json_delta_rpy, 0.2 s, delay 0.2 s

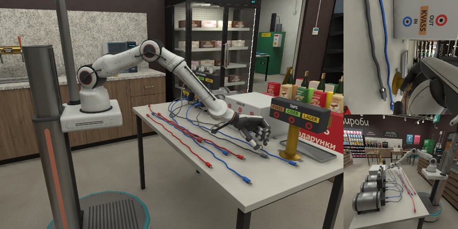R 821 -434 858, 37 -69 -63, 88 47 1, 15, tips 24 41 155, 25 92 157, 9 62 106, -15 57 94, -31 55 85. Base. Camera 108 -1267 1362, 27 91 -32, 96 -29 -1

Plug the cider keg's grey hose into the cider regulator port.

{"arm": {"position": {"x": 0.3, "y": -0.6, "z": -20.5}, "rotation": {"roll": 0.3, "pitch": 0.2, "yaw": -2.4}}}
